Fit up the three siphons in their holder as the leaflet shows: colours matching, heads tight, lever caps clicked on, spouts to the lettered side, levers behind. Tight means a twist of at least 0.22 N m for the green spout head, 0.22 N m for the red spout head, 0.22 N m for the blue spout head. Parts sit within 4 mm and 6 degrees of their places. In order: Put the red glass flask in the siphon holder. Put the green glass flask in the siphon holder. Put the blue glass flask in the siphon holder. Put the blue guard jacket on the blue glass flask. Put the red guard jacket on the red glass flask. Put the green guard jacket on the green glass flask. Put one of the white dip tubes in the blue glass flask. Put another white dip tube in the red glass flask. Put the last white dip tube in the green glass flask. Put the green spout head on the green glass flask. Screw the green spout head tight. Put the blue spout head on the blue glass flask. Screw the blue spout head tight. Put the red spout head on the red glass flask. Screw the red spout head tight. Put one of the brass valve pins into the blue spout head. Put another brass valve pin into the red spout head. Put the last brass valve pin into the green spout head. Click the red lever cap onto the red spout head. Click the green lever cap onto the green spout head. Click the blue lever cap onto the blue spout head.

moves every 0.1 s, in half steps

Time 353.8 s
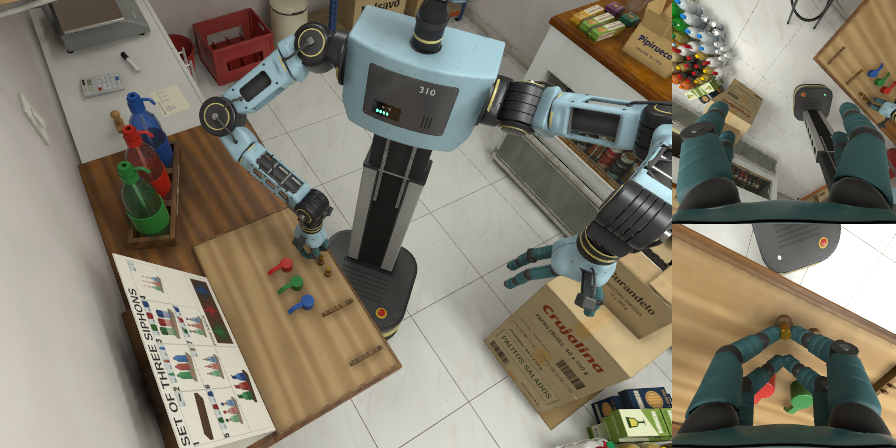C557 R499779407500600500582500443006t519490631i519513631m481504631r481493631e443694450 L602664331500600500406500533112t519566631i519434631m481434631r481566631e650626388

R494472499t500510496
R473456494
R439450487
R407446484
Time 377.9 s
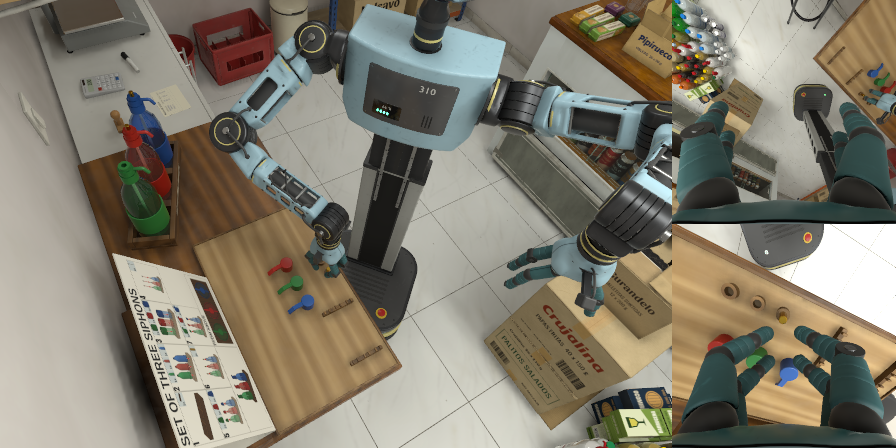C557 R510767389500600500582500443020t518482631i519518631m481518631r481482631e451692435 L602664331500600500406500533112t519566631i519434631m481434631r481566631e650626388

R496552503
R496566503
R496562503t500504500i500495500m500496500r500504500
R498544502
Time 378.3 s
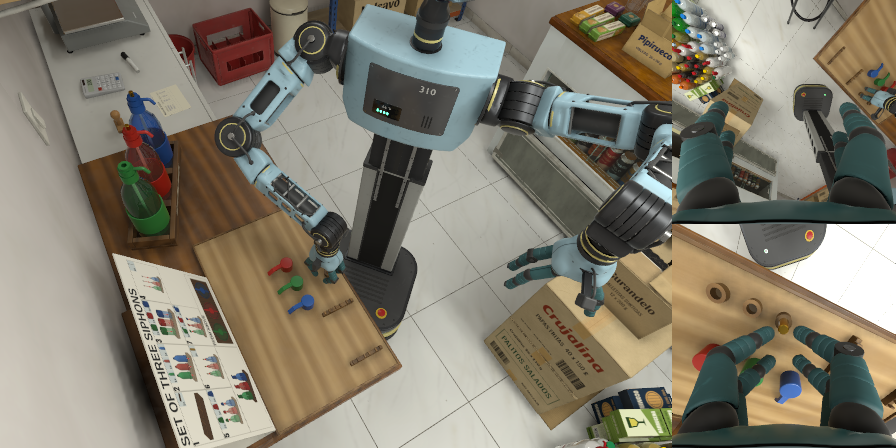C557 R509777389500600500582500443016t518484631i519516631m481516631r481483631e454696435 L602664331500600500406500533112t519566631i519434631m481434631r481566631e650626388

Rt500504500i500495500m500496500r500504500
Rt500504500i500495500m500496500r500504500
Rt500504500i500495500m500496500r500504500
Rt500499500i500500501m500496500r500504500
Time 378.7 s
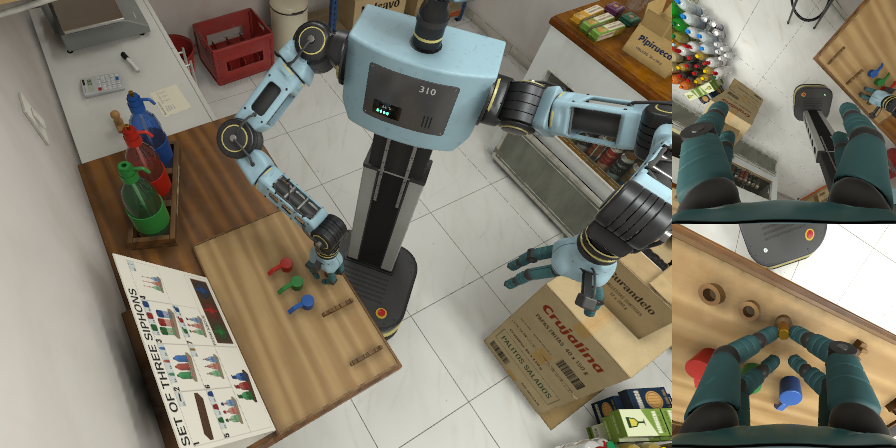C557 R510779389500600500582500443009t518487631i519512632m481512631r481488631e455697435 L602664331500600500406500533112t519566631i519434631m481434631r481566631e650626388

Ri500501500m500496500r500504500
Rm500496500r500504500
Rm500496500r500504500
Rm500496500r500504500
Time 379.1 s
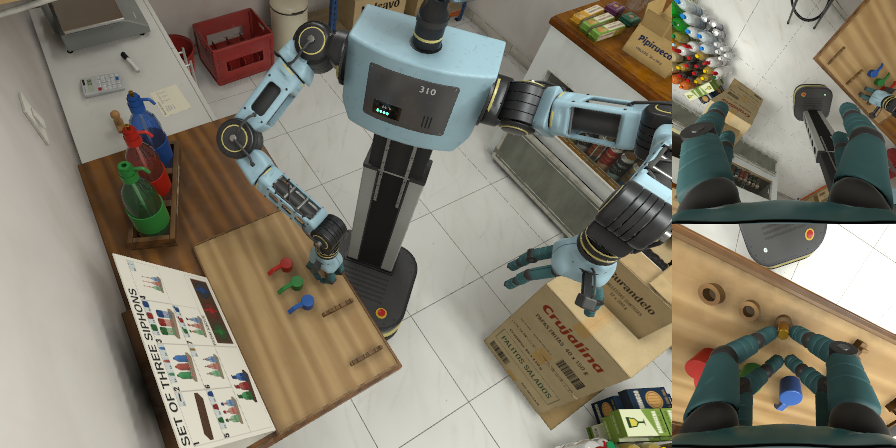C557 R510779389500600500582500443012t518486631i519513631m481507631r481492631e455697436 L602664331500600500406500533112t519566631i519434631m481434631r481566631e650626388

Ri500497499m500499500r500501500
Rt500505499i500491497m500494497r500506497
Rt500504500i500495500m500497500r500503500
Rt500501500i500498499m500498499r500502499
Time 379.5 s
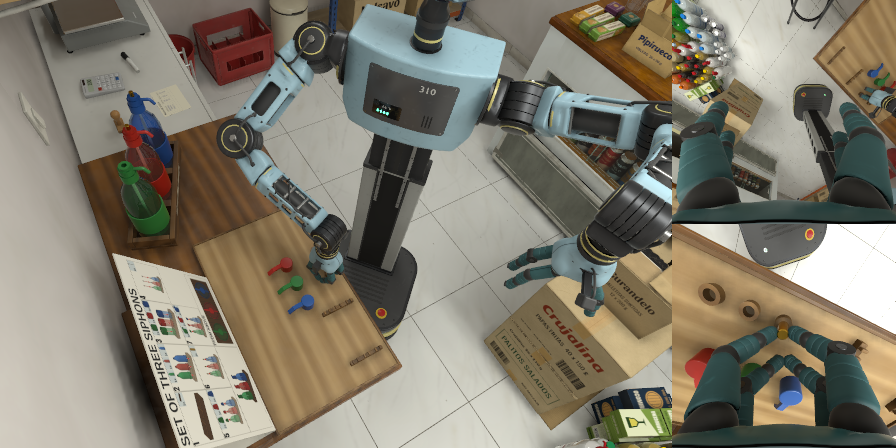C557 R510779389500600500582500443009t518487631i519512632m481507631r481493631e455697436 L602664331500600500406500533112t519566631i519434631m481434631r481566631e650626388

Rt500504498i500492497m500492497r500508497
Rt500508496i500486493m500486493r500514493
Rt500510496i500484493m500484492r500516492
R497502505i500484493m500484492r500516492
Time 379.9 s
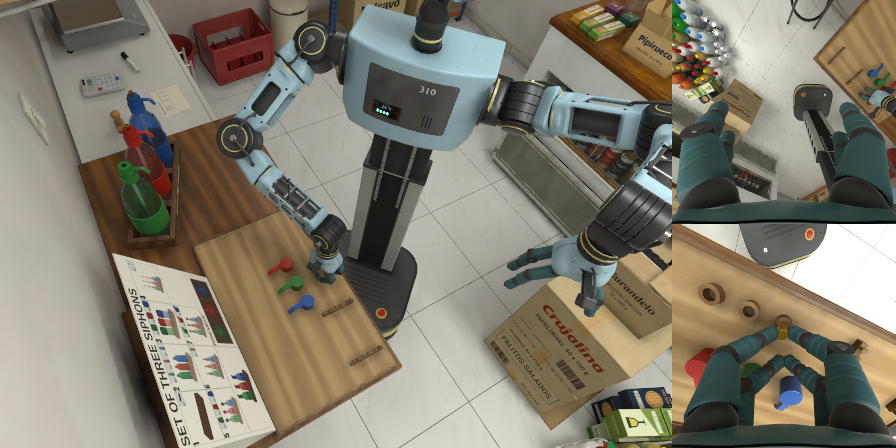C557 R510779389500600500582500443007t518487630i519510631m481505631r481494631e455697436 L602664331500600500406500533112t519566631i519434631m481434631r481566631e650626388

hold
hold
hold
R495480505
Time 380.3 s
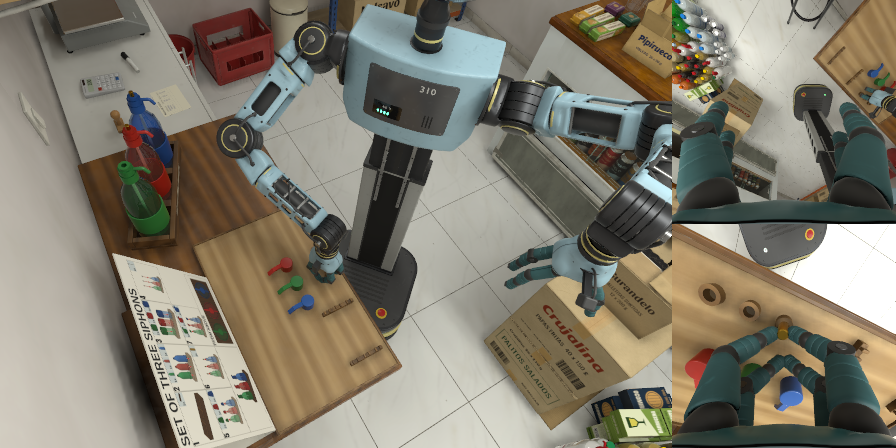C557 R509779389500600500582500443007t518488630i519510631m481505631r481494631e454697436 L602664331500600500406500533112t519566631i519434631m481434631r481566631e650626388

R485462506
R455444511
R424438520
R400432523
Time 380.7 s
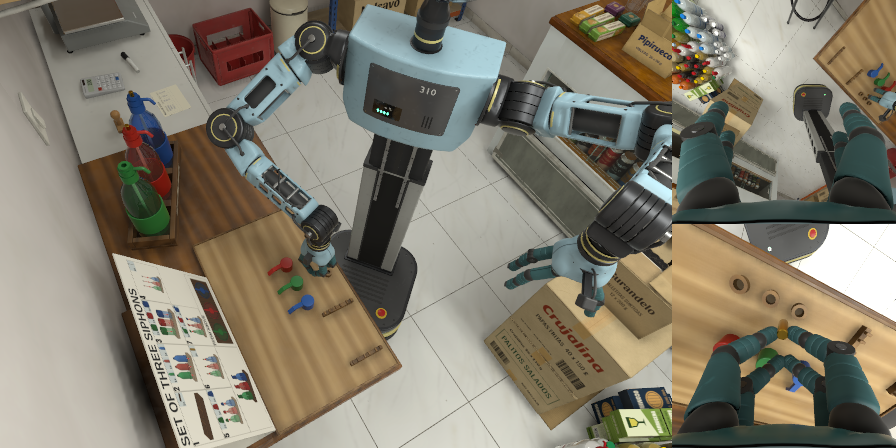C557 R502770391500600500582500443007t518487631i519510631m481505631r481494631e449693439 L602664331500600501406500533112t519566631i519434631m481434631r481566631e650626388

R387426527e427436564
R381422528e430430569
R381418528
R381418528
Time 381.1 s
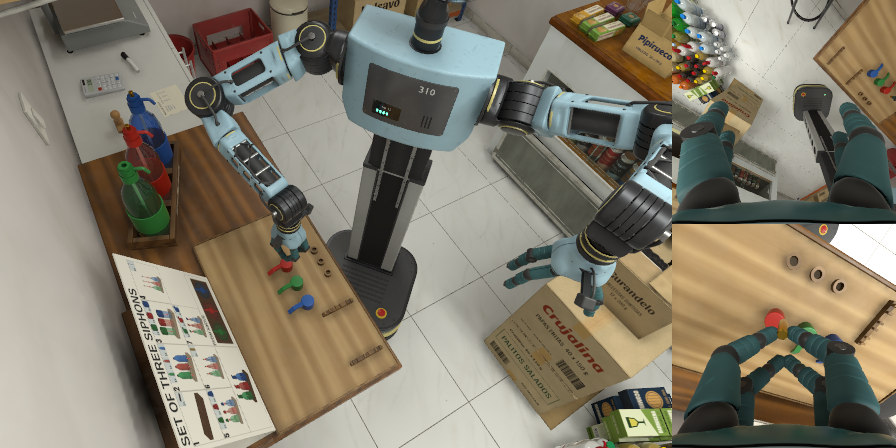C557 R483758395500600499582500443007t518487631i519510631m481505631r481494631e437682450 L602664331500600500406500533112t519566631i519434631m481434631r481566631e650626388

R383416528
R381418528
R381418528
R381418528
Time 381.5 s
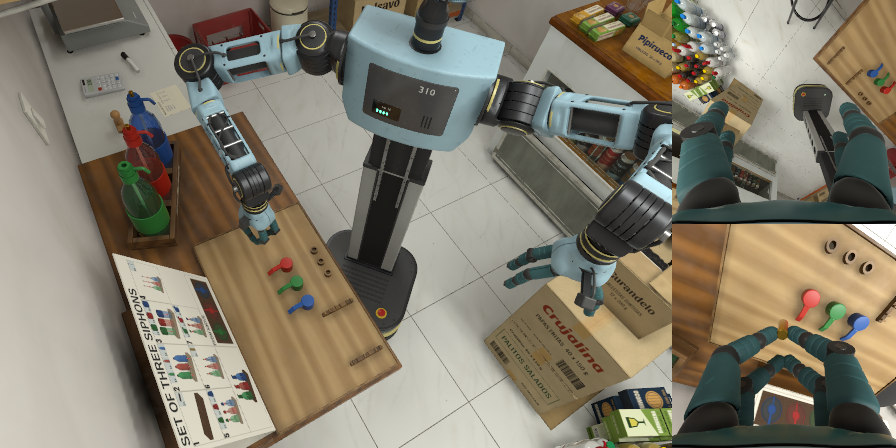C557 R464745400500600500582500443007t518487631i519510631m481505631r481494631e430672465 L602664331500600500406500533112t519566631i519434631m481434631r481566631e650626388

R381418528
R381420528
R379420528
R379420528
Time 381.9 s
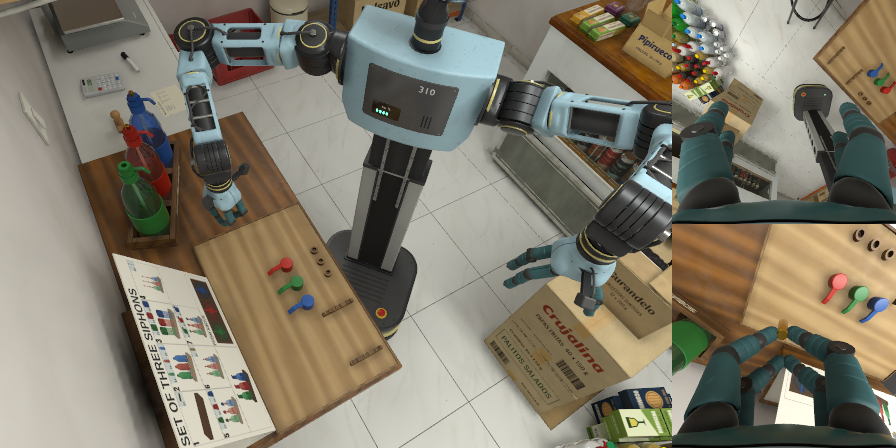C557 R444732404500600500582500443007t518487631i519510631m481505631r481494631e429664477 L602664331500600500406500533112t519566631i519434631m481434631r481566631e650626388

R379422528
R379424528
R379426530
R377428531
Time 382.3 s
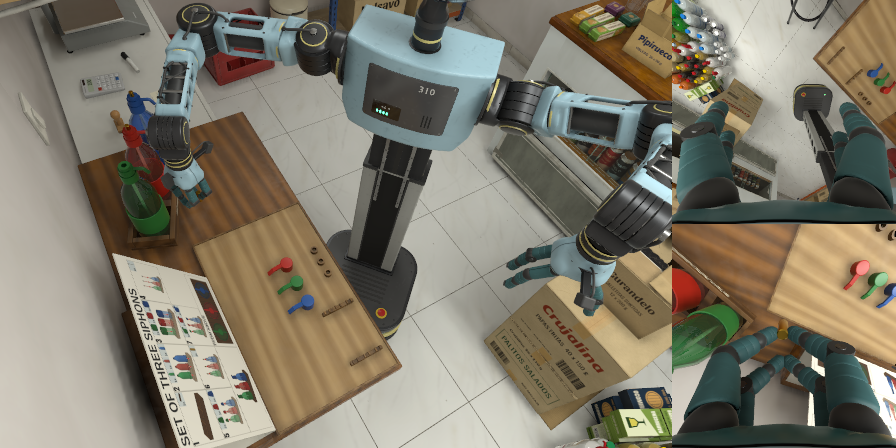C557 R424719408500600500582499443007t518487631i519510631m481505631r481494631e430660484 L601663331500600500406500533112t519566631i519434631m481434631r481566631e650626388

R377430531
R375432531
R373436529
R373442529
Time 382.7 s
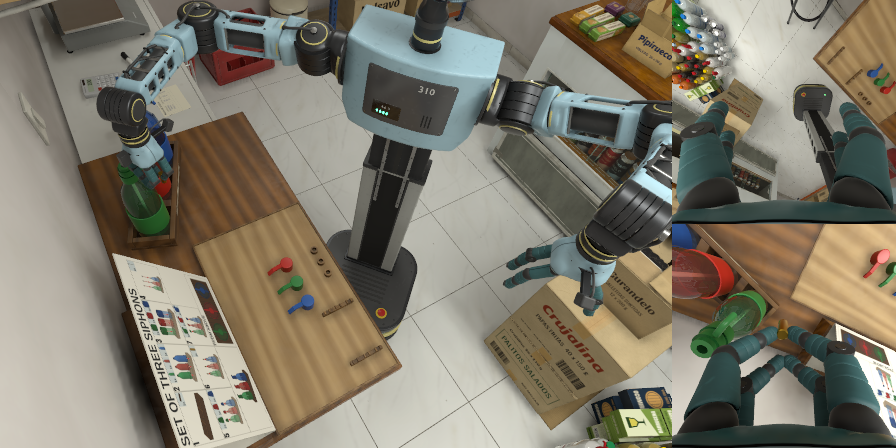C557 R403709413501600500582499443007t518487631i519510631m481505631r481494631e430658485 L601663331500600500406500533112t519566631i519434631m481434631r481566631e650626388

R373448529
R383458528
R397468526e493496455
R418480520
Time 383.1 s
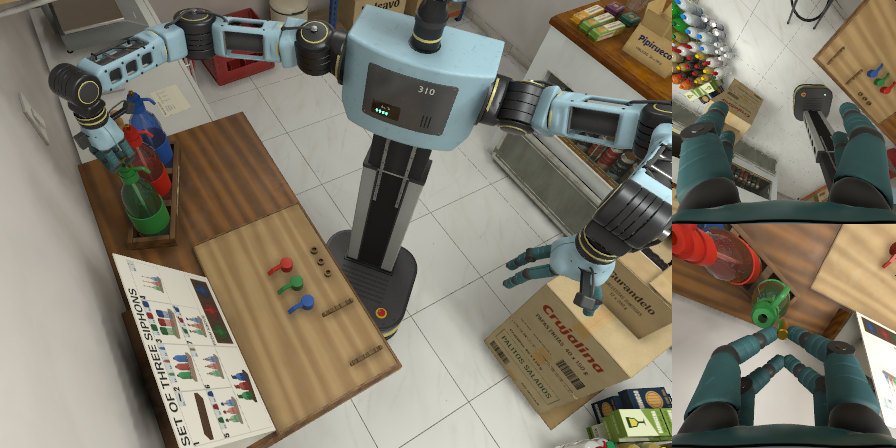C557 R384702417501600500582498443007t518487631i519510631m481505631r481494631e429659479 L601663331500600500406500533112t519566631i519434631m481434631r481566631e650626388

R440488515
R465496509
hold
R496498503
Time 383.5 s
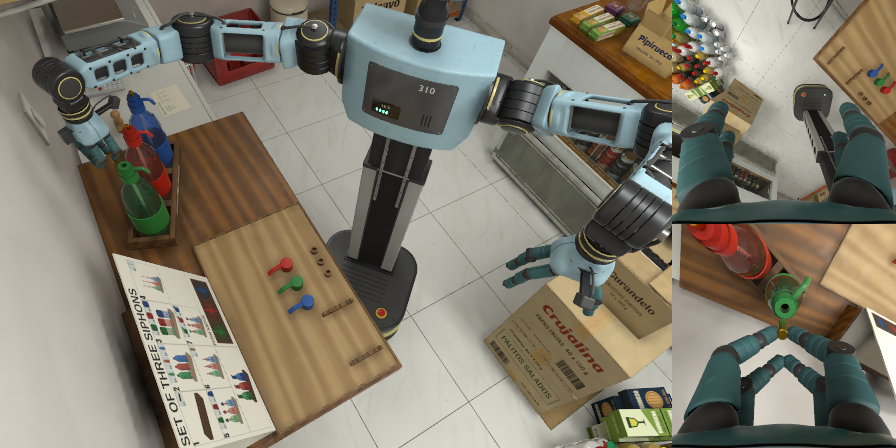C557 R378701419501600500582499443007t518487631i519510631m481505631r481494631e429658475 L601663331500600500406500533112t519566631i519434631m481434631r481566631e650626388

hold
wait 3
R504498501
R506498501
hold
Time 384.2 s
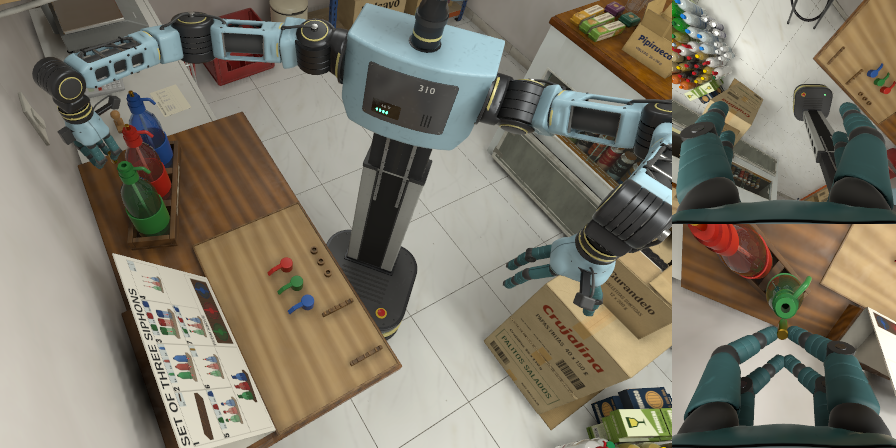C557 R378701419500600500582500443007t518487631i519510631m481505631r481494631e429658475 L601663331500600500406500533112t519566631i519434631m481434631r481566631e650626388

hold
hold
R509506507502500500500
R514516512504500499500
R516524514
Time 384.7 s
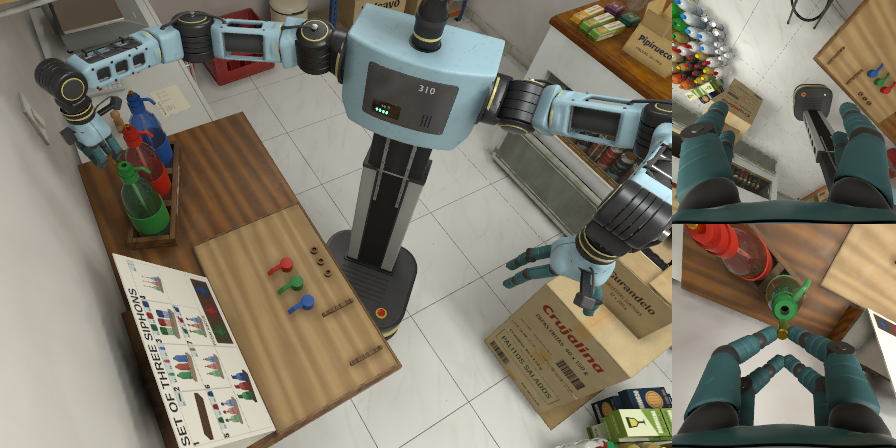C557 R379702419500600501582501443007t518487631i519510631m481505631r481494631e429658476 L601663331500600500406500533112t519566631i519434631m481434631r481566631e650626388

R514526512504500497500
R509524509
R507522505
hold
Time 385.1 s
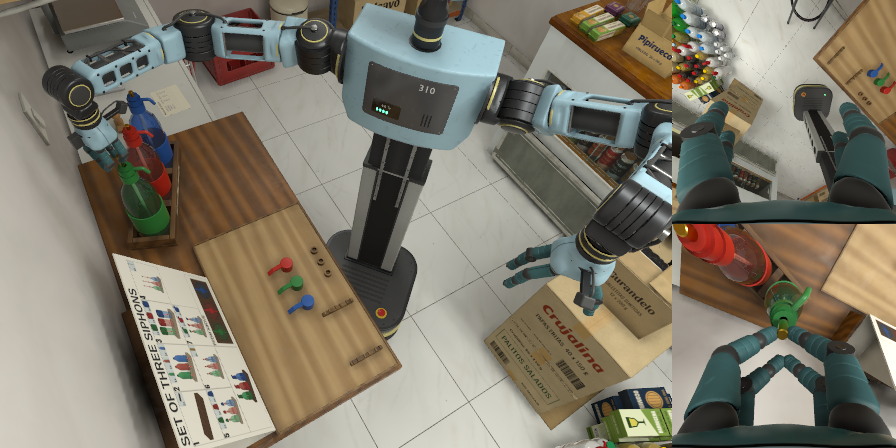C557 R380707421501600503582501443007t518487631i519510631m481505631r481494631e429659478 L601663331500600500406500533112t519566631i519434631m481434631r481566631e650626388

hold
hold
hold
R502506502
R502514502
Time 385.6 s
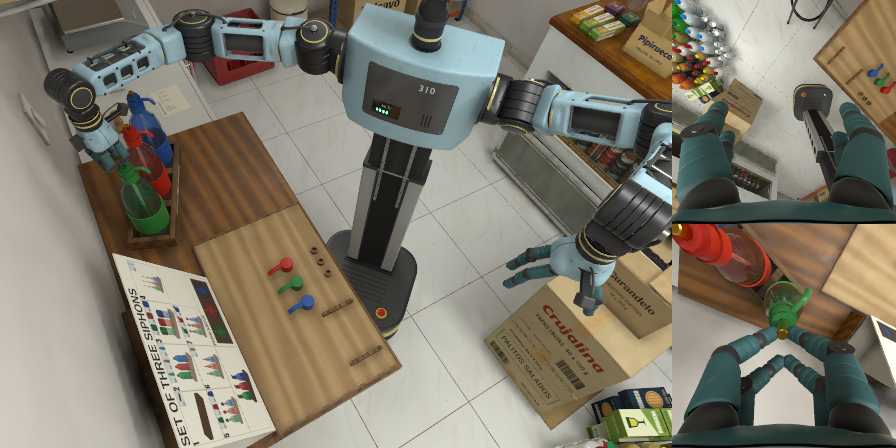C557 R380708421501600503582501443007t518487631i519510631m481505631r481494631e429659478 L601663331500600500406500533112t519566631i519434631m481434631r481566631e650626388

R502520502
R503522504
hold
Rt500507497i500488495m500488494r500512494
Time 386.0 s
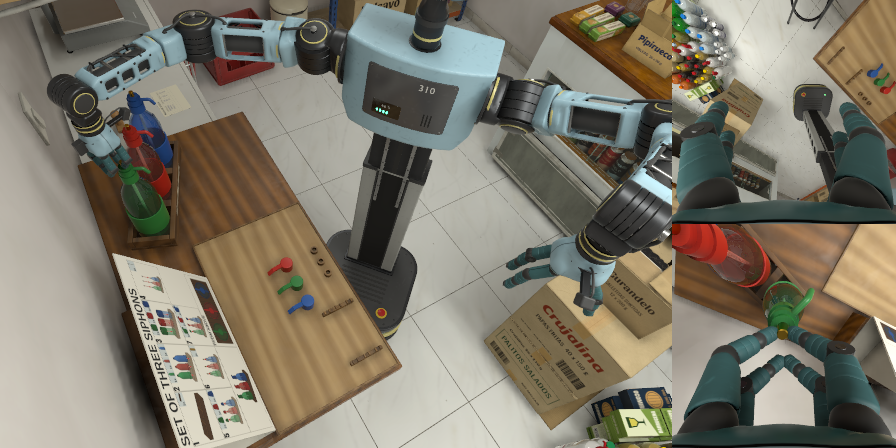C557 R380711421501600503582500443007t518487631i519510631m481505631r481494631e429660478 L601663331500600500406500533112t519566631i519434631m481434631r481566631e650626388

Rt500502499i500496498m500496498r500504498
R502498502t500499500i500501500m500501500r500499500
Rt500497500i500503500m500503500r500497500
Rt500495500i500505500m500505500r500495500
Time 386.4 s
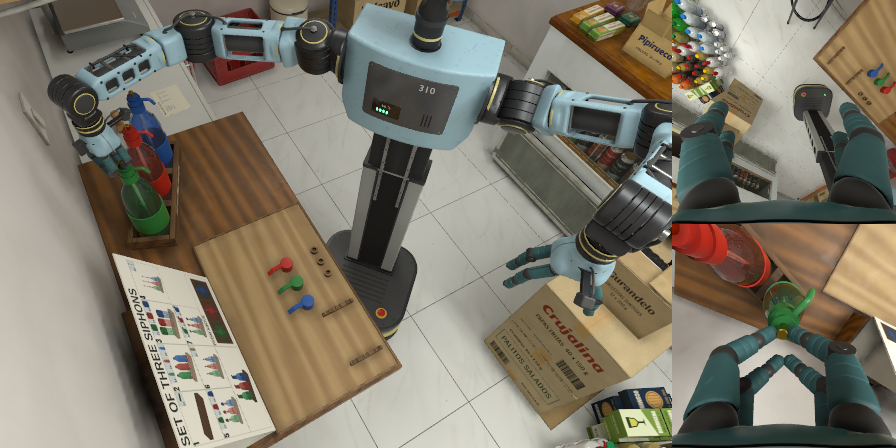C557 R380711421501600503582500443010t518485631i519512631m481507631r481492631e429660478 L601663331500600500406500533112t519566631i519434631m481434631r481566631e650626388

Rt500493500i500507500m500510500r500490500
Rt500497500m500509500
Rt500501500i500503500m500507500
Rr500497500
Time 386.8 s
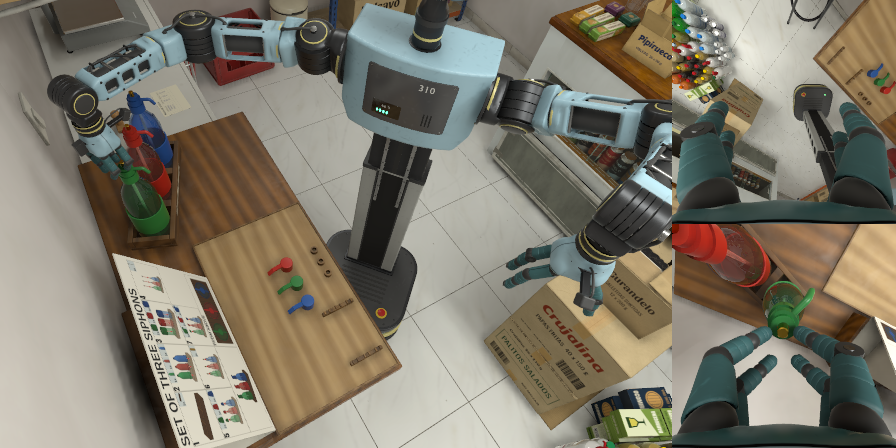C557 R380711421501600503582500443021t518481631i519518631m481516631r481484631e429660478 L601663331500600500406500533112t519566631i519434631m481434631r481566631e650626388

R508484501t500489500i500512500m500514500r500486500
R518458497r500487500
R543450491498502500500m500510500
R580464482498504500500t500497500
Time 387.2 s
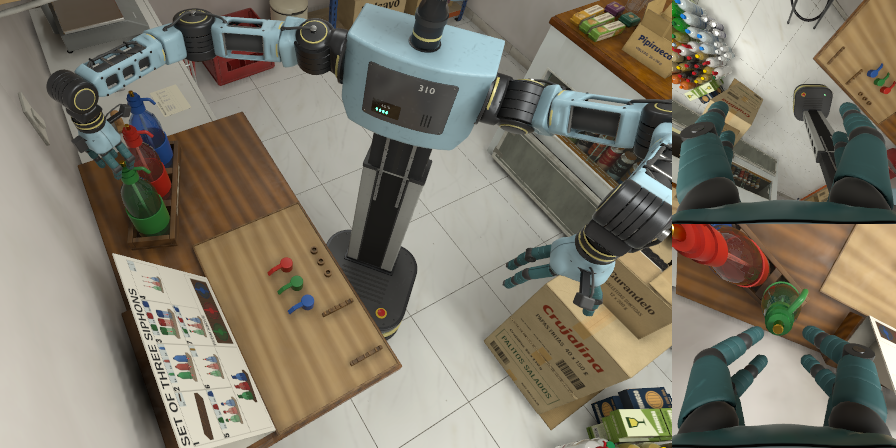C557 R383707420501600502582500443041t518471631i519528631m481529631r481472631e429659479 L601663331500600500406500533112t519566631i519434631m481434631r481566631e650626388

R610496475500508500500
R625528471500510498500
R629554470500512498500
R627572471500514498500
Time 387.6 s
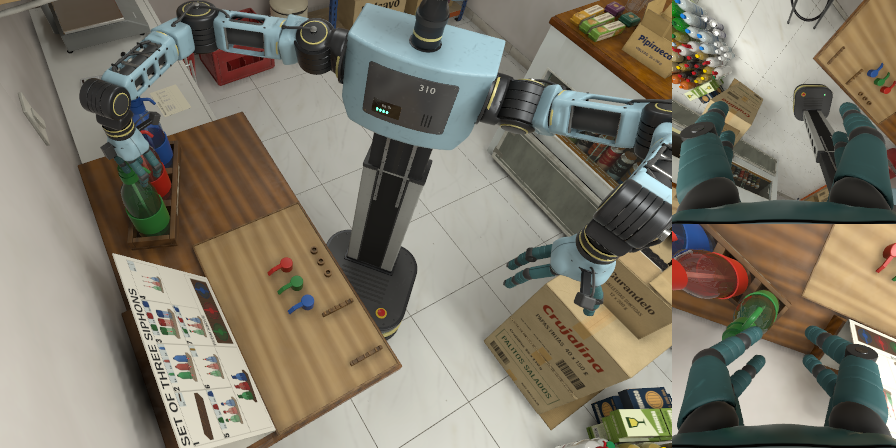C557 R400709415500600502579501439044t518470631i519530631m481530631r481470631e430658485 L602663331500600500406500533112t519566631i519434631m481434631r481566631e650626388

R625580471497516496500
R621584474497518496500
R619588474497518496500
R617590474498520498500
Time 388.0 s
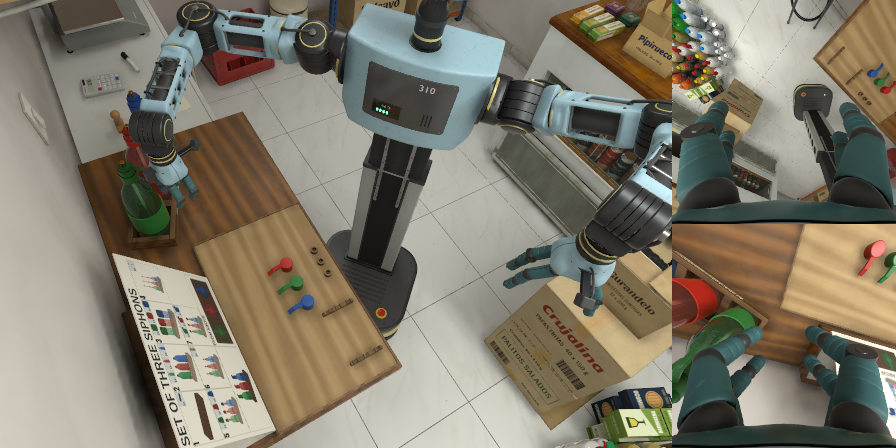C557 R420722410500600501573501432044t518470631i519530631m481530631r481470631e430659485 L601664331500600500406500533112t519566631i519434631m481434631r481566631e650626388

R617592474498522498500
R617594474498522498500e495530456
R615594474498522498500e496530450
R613592473498520500500e499538441
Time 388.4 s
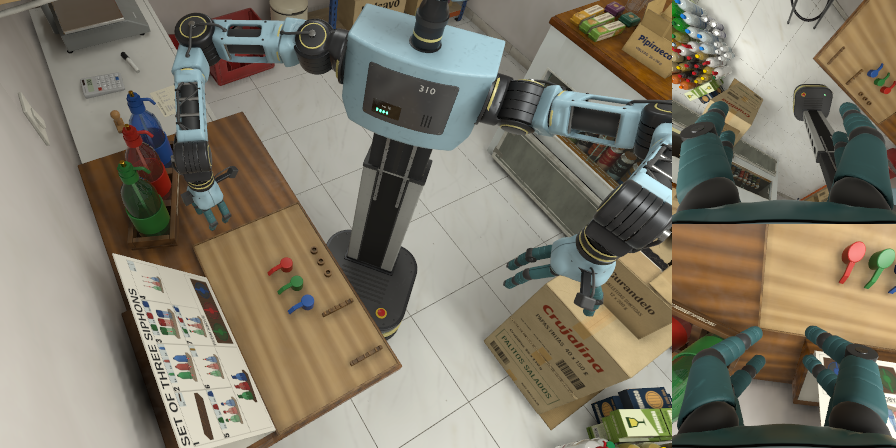C557 R438738405500600501564500423044t518470631i519530631m481530631r481470631e429664479 L601664331500600500406500533112t519566631i519434631m481434631r481566631e650626388

R614590475498518500500e504544433
R614592475498516500500
R614590475498514500500
R615588474498512500500
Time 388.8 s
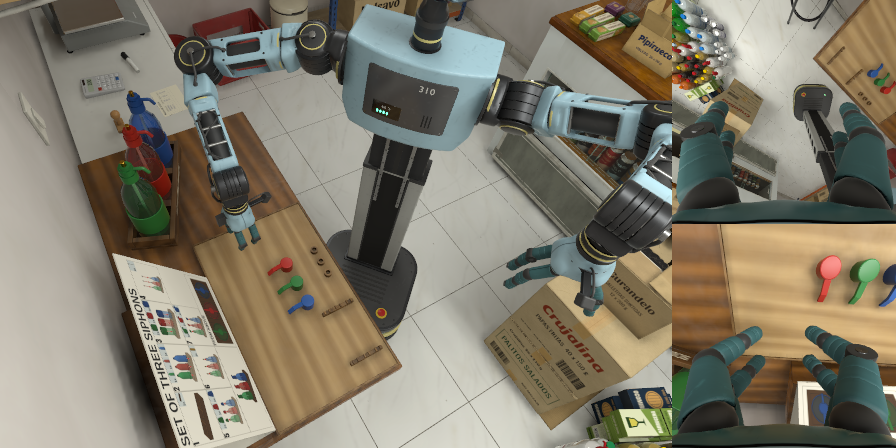C557 R456753401500600501557501418044t518470631i519530631m481530631r481470631e430672468 L602663331500600500406500533112t519566631i519434631m481434631r481566631e650626388

R610582475498510498500
R602572477498508498500
R584556481498506498500
R567540486498504500500
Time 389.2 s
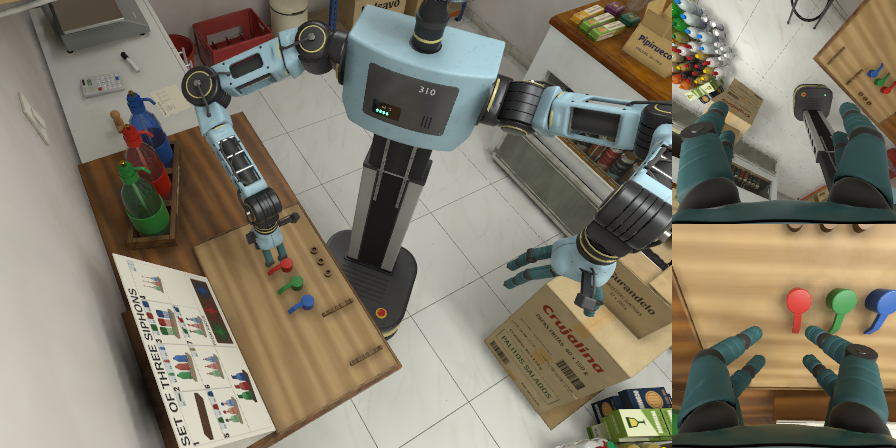C557 R473765396500600501552500415044t518470631i519530631m481530631r481470631e435681456 L602664331500600500406500533112t519566631i519434631m481434631r481566631e650626388

R545526491
hold
hold
hold
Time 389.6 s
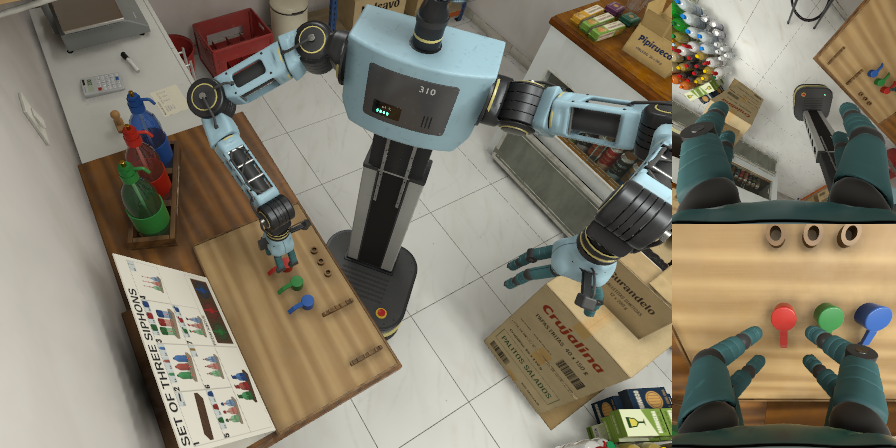C557 R478769395500600500551500414044t518470631i519530631m481530631r481470631e437685453 L602664331500600500406500533112t519566631i519434631m481434631r481566631e650626388

hold
hold
R500498502500502500500
R500514502
R498538502
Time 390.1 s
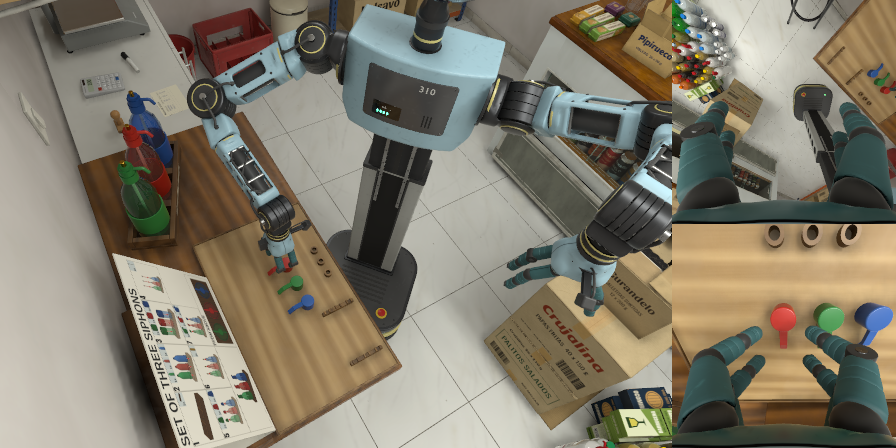C557 R478770395500600500551500414044t518470631i519530631m481530631r481470631e437685453 L602664331500600500406500533112t519566631i519434631m481434631r481566631e650626388

R499558504e514520488
R499564504e516522485
R500552502t500505500i500495500m500495500r500505500
R500534502
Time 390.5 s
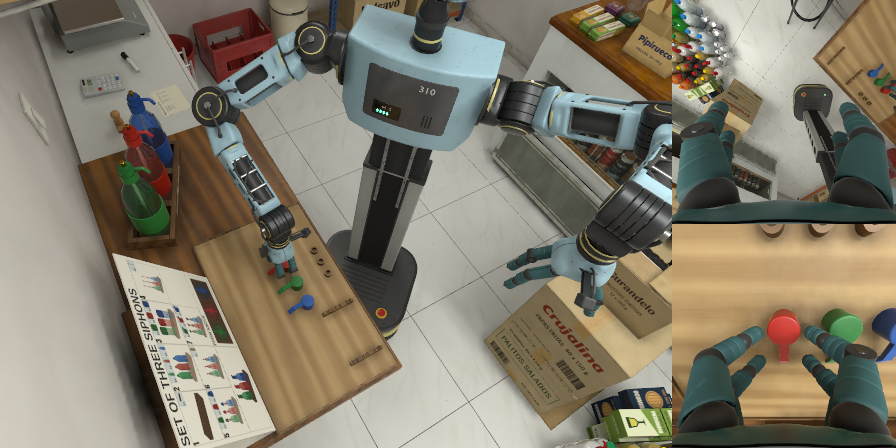C557 R478779395500600500551500414042t518471631i519529631m481529631r481471631e439688451 L602664331500600500406500533112t519566631i519434631m481434631r481566631e650626388

Rt500505500i500495500m500495500r500505500
Rt500505500i500495500m500495500r500505500
Rt500505500i500495500m500495500r500505500
Rt500499500i500501500m500495500r500505500
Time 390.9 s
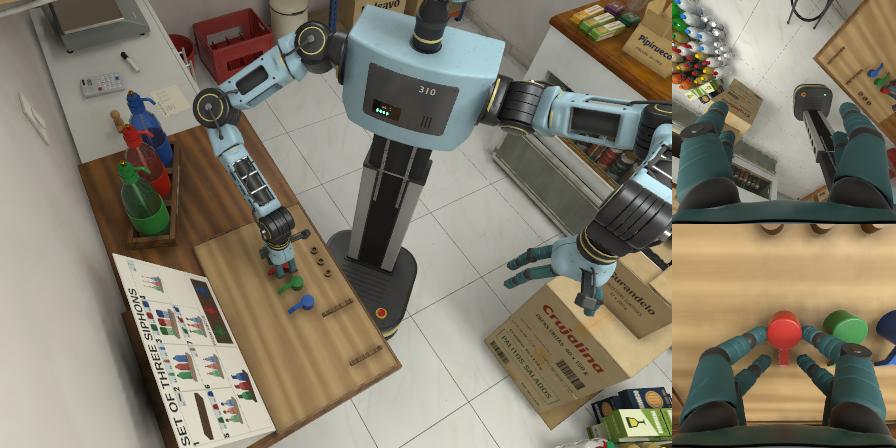C557 R478780395500600500551500414033t518476631i519525631m481522631r481478631e440689451 L602664331500600500406500533112t519566631i519434631m481434631r481566631e650626388

Rm500495500r500505500
Rm500495500r500505500
Ri500499500m500495500r500505500
Rm500495500r500505500
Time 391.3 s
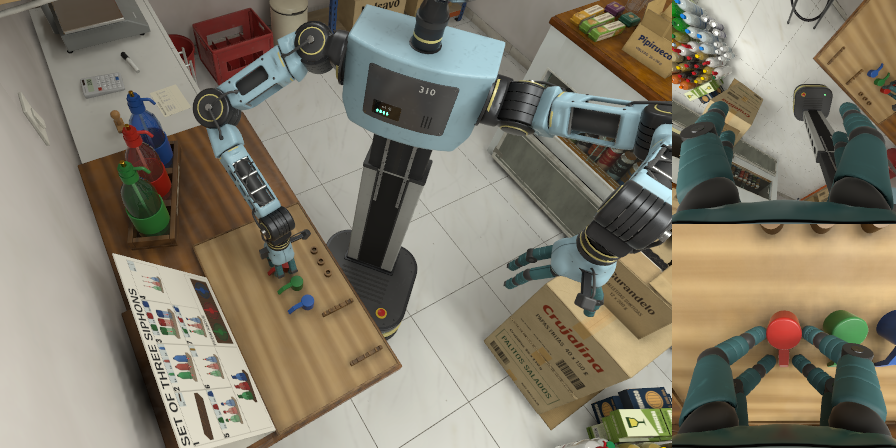C557 R478781395500600500551500414035t518474631i519526631m481516631r481483631e440689451 L602664331500600500406500533112t519566631i519434631m481434631r481566631e650626388

Rm500495500r500505500
Rm500495500r500505500
Rm500495500r500505500
Rt500501500i500498500m500499500r500501500
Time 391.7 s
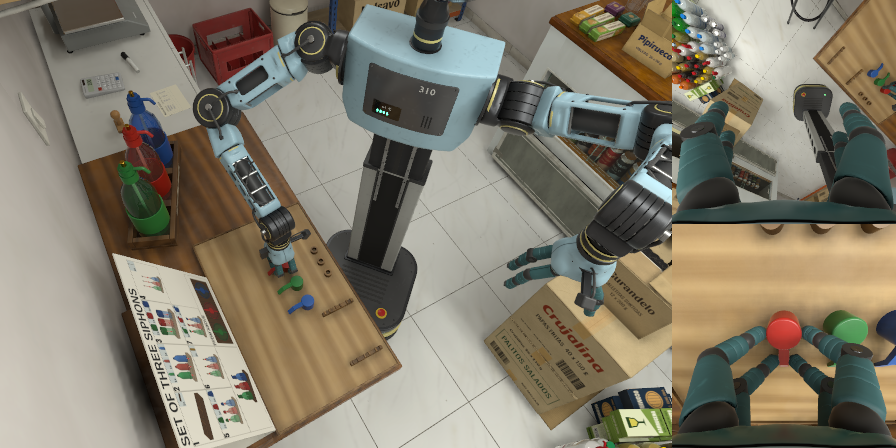C557 R478781395500600500551500414035t518474631i519526631m481513632r481487632e440689451 L602664331500600500406500533112t519566631i519434631m481434631r481566631e650626388

Rt500512497i500481494m500483492r500517492
Rt500523491i500466484m500468480r500532480
Rt500530486i500457475m500460469r500540469
Rr500539470
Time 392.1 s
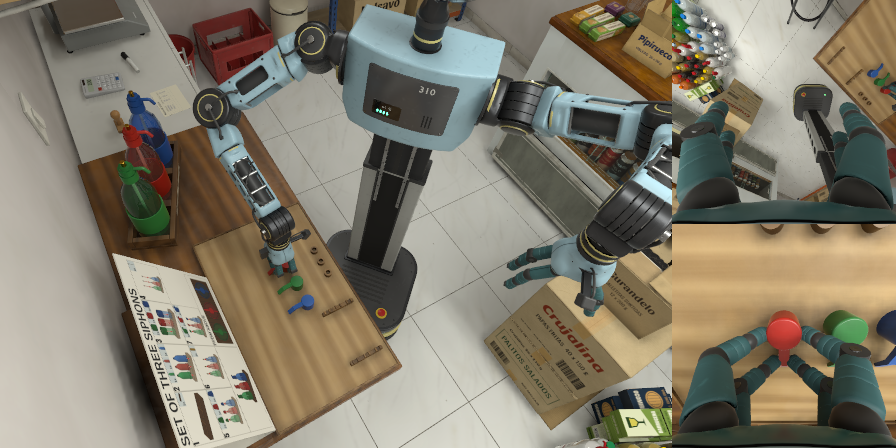C557 R478781395500600500551500414029t518478630i519523631m481511631r481489630e440689451 L602664331500600500406500533112t519566631i519434631m481434631r481566631e650626388

Rt500527487i500458475
Rr500538471
Rt501522491i500464481m500467477r500533478
Rt501518494i500469486m500471482r500528483
Ri500468485
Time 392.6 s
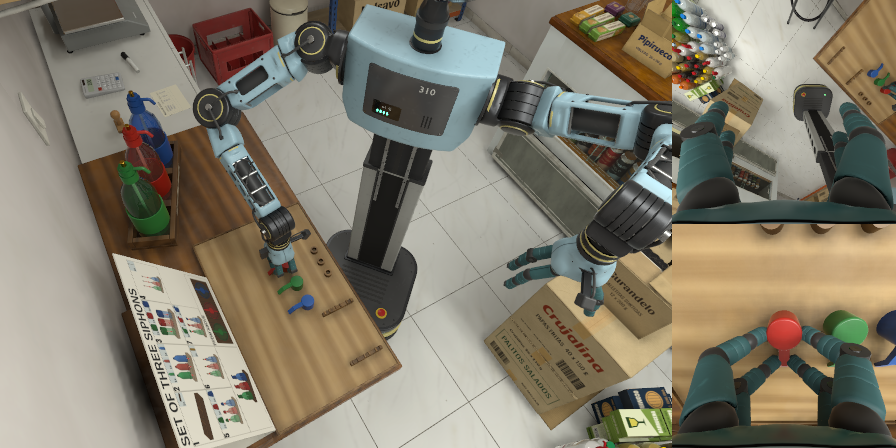C557 R478781395500600500551500414029t519478630i519523631m481511631r481489630e440689451 L602664331500600500406500533112t519566631i519434631m481434631r481566631e650626388

Rt500519493
hold
R498500502
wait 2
R495476505500502500500
R487452510
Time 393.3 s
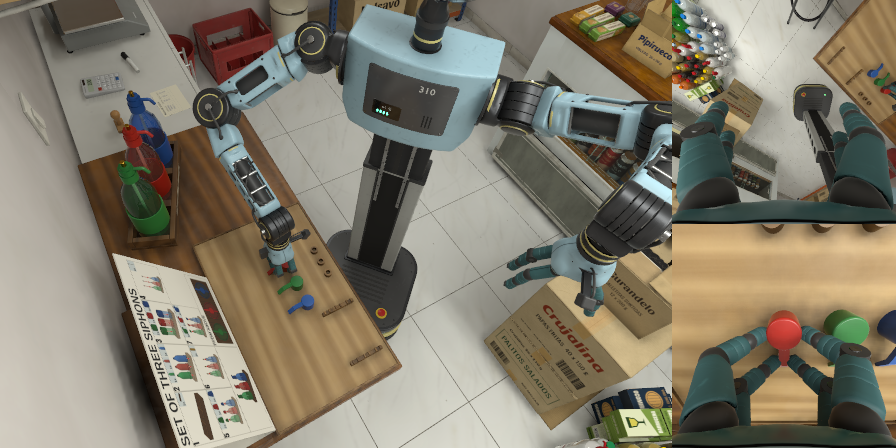C557 R478780395500600500551500414029t518478630i519523631m481511631r481489630e440689451 L602664331500600500406500533112t519566631i519434631m481434631r481566631e650626388

R470422517
R454402527500504500500t500522491i500465482m500467478r500532479
R436392534500506500500t500525489i500461478m500464474r500535475
R425388542t500527487i500458474m500461470r500538471
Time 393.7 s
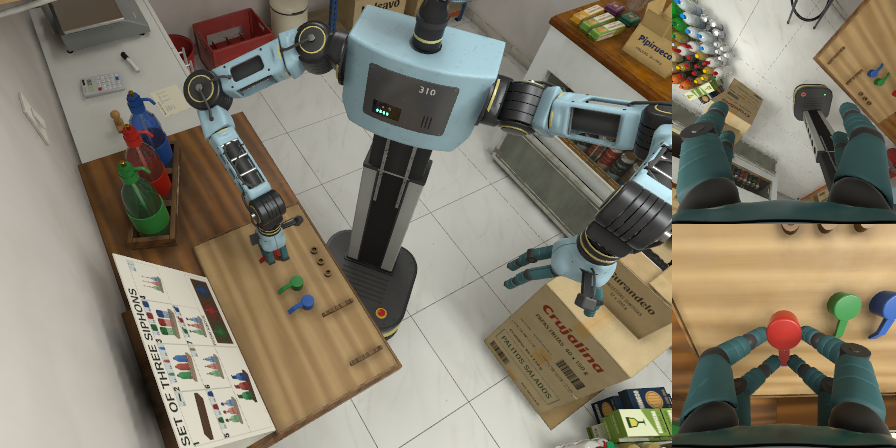C557 R471766398500600499549500413029t518478630i519523631m481511631r481489630e434681459 L602664331500600501406500533112t519566631i519434631m481434631r481566631e650626388

R418390545502506500500
R414392547502508500500
R410398550502508500500r500538472
R406402551502510500500
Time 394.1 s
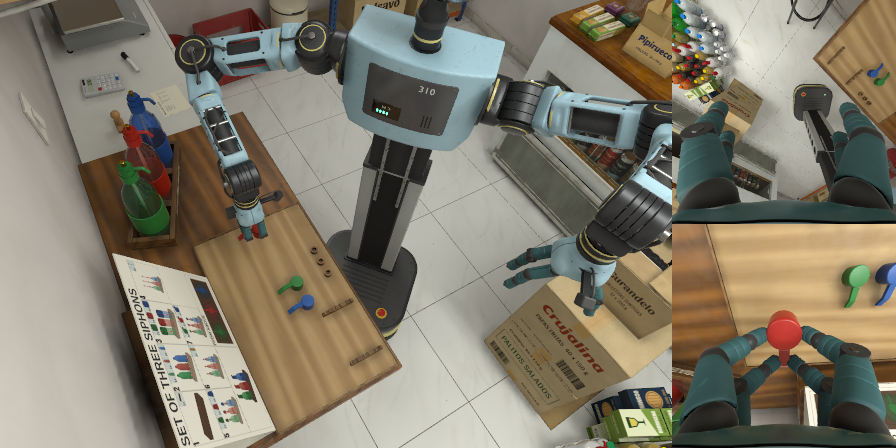C557 R458748405500600499545500411028t518478630i519523631m481511631r481489630e430670473 L602664331500600500406500533112t519566631i519434631m481434631r481566631e650626388

R403404553502510500500
R401406553500512500500
R399410554500512500500
R397412556500514500500
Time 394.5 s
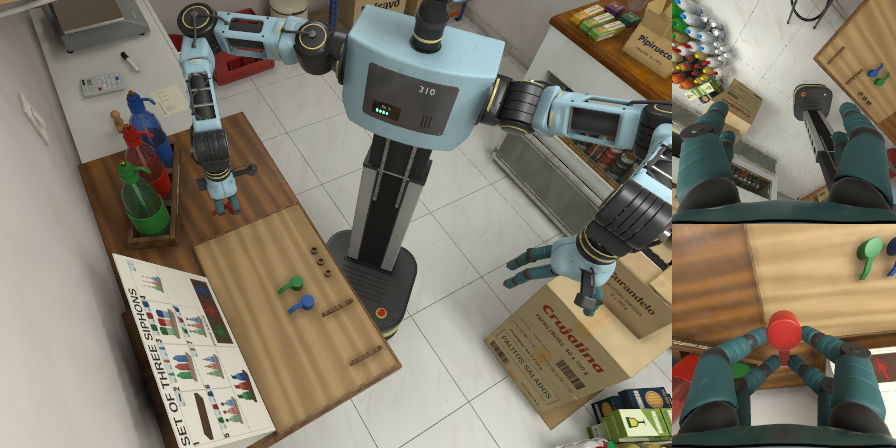C557 R442733414500600499540499408028t518478630i519523631m481511631r481489630e430660488 L602664331500600500406500533112t519566631i519434631m481434631r481566631e650626388

R395416556502514500500
R393418557502514500500
R392422559502514500500e518484550
R390424559500514500500
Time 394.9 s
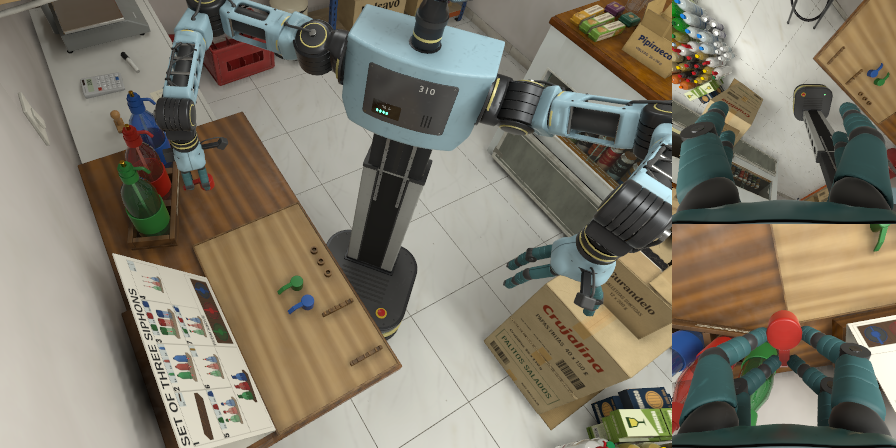C557 R424720423500600500533500405028t518478630i519523631m481511631r481489630e434654498 L601663331500600500406500533112t519566631i519434631m481434631r481566631e650626388

R390428561500514500500
R388434561500512502500
R386438562500512502500
R384442564502510502500
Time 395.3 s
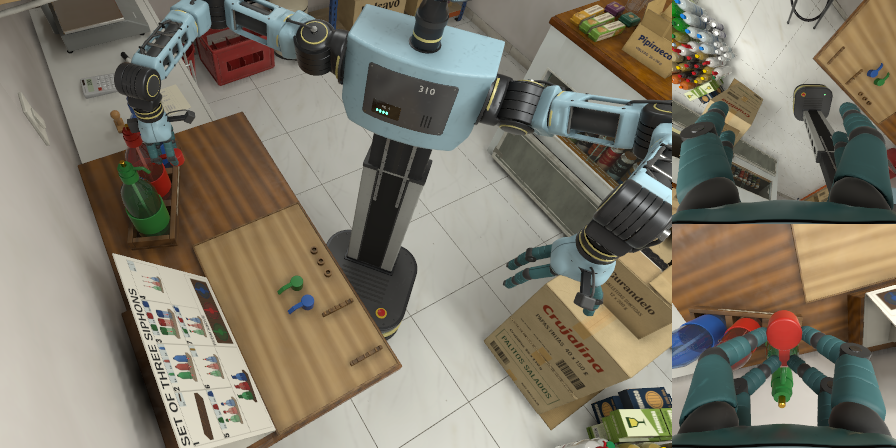C557 R406709432501600499526499403028t518478630i519523631m481511631r481489630e436653503 L601663331500600500406500533112t519566631i519434631m481434631r481566631e650626388

R380448565502510502500
R378454565500510502500
R378466565500508502500
R380476565500506502500
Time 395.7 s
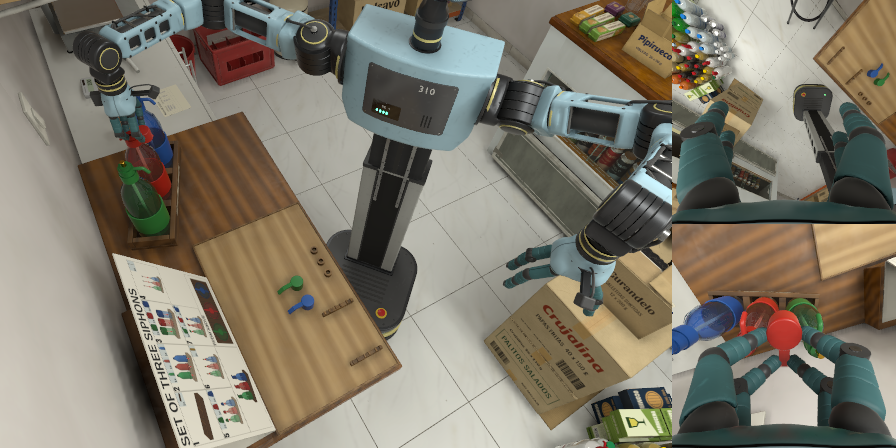C557 R386701442501600499521499402028t518478630i519523631m481511631r481489630e435653501 L601663331500600500406500533112t519566631i519434631m481434631r481566631e650626388

R390488561502506502500
R403500553
R425506542
R446510530501502504500
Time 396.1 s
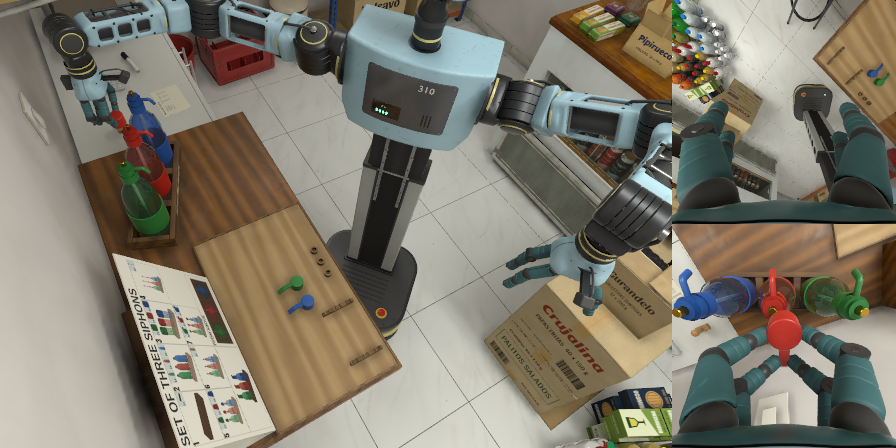C557 R369700451502600499518499402028t518478630i519523631m481511631r481489630e432655494 L601663331500600500406500533112t519566631i519434631m481434631r481566631e650626388

R471506521
R488504512
Rt501524490i499460477m499464474r499535476
R500498502t501518494i499467484m499470482r499528484
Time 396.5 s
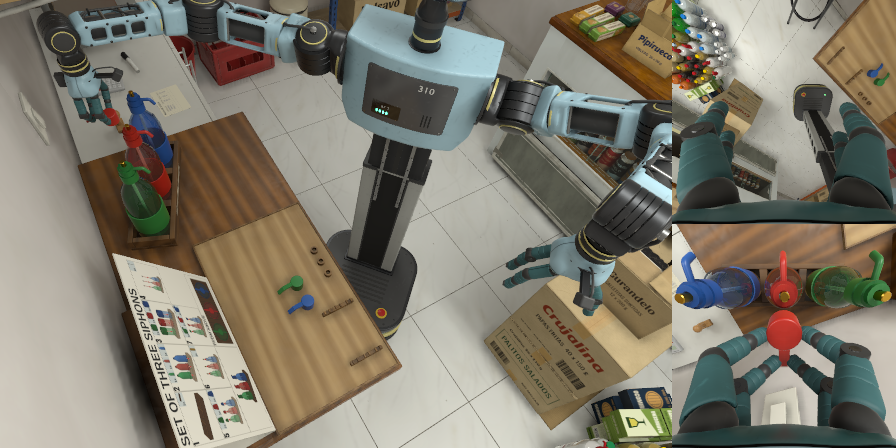C557 R365701454500600499518499402028t518478630i519523631m481511631r481489630e431656492 L601663331500600500406500533112t519566631i519434631m481434631r481566631e650626388

Ri499468484m499471482r499528484
R502498500i499468484m499471482r499528484
R512500502500500502500i499468484m499471482r499528483
R533506507497498505500
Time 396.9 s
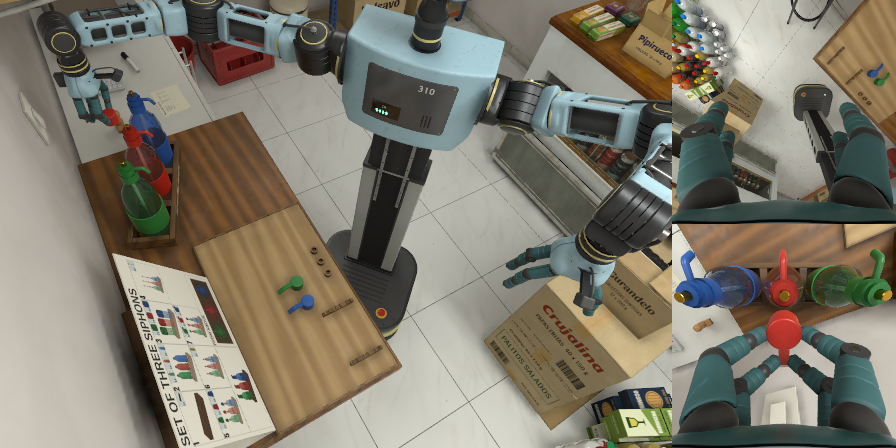C557 R365701453500600500518500402029t518478630i519523631m481511631r481489631e431655492 L601663331500600500406500533112t519566631i519434631m481434631r481566631e650626388

R546516511
R546530511494498503500t500520492i499466482m499469480r499530481
R536536509t500523490i499462479m499466476r499534478
R521538505t501526489i499459476m499463473r499537474
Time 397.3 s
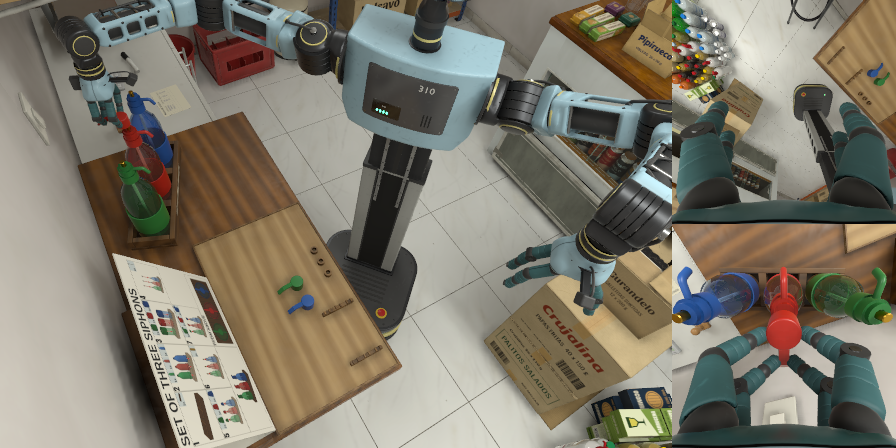C557 R371705455497600498519498402029t518478630i519523631m481511631r481489630e435653501 L601663331500600500406500533112t519566631i519434631m481434631r481566631e650626388

R510530502t501527488i499458474m499461471r499538472
Rt501525490i499460477m499464474r499535476
Rt500519493i499468484m499471482r499528483
R502500502i499468484m499471482r499528483
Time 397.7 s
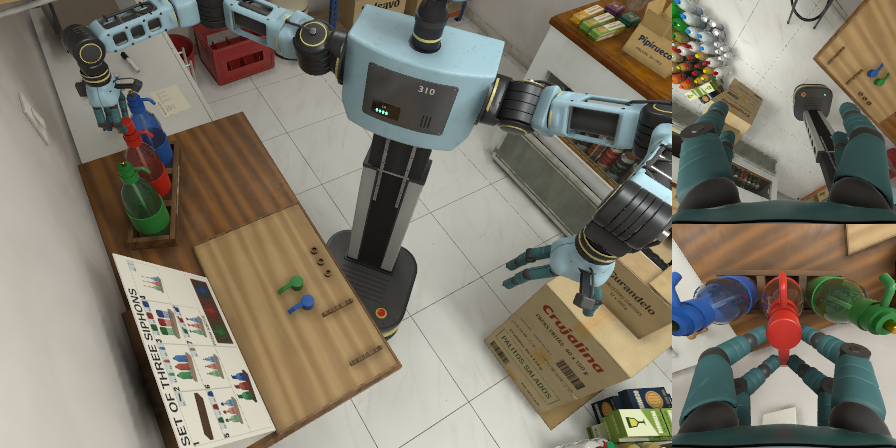C557 R372709455498600497519498402029t519478630i519523631m481510631r481489631e435653502 L601664331500600500406500533112t519566631i519434631m481434631r481566631e650626388

Ri499468484m499471482r499528483
Ri499468484m499471482r499528483
Ri499468484m499471482r499528483
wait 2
R504498499
